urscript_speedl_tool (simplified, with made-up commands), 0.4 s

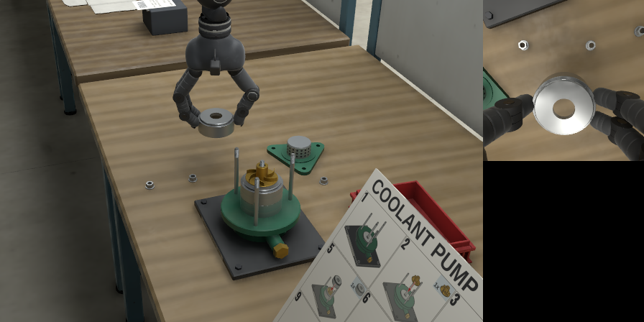R -42 646 1166, 1 100 1, -100 1 3, 64, tips 0 -44 174, 15 42 173, -15 42 174. Base. Camera 752, 1 54 84, 100 -1 0

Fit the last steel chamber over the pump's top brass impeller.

speedl(in_tool([0.147, -0.060, -0.151, 0.00, 0.00, 0.00]), a=5)
rq_move(173)
set_thumb([0.000, 0.000, 0.000])
set_index([0.000, 0.000, 0.000])
set_middle([0.000, 0.000, 0.000])
set_base([0.000, 0.000, 0.000])
